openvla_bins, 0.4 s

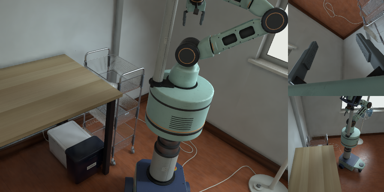R 256 -385 1422, -1 63 77, -100 7 -6, 80. Camera 1636, 13 -84 -53

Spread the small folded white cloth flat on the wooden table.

145 137 135 108 153 165 255
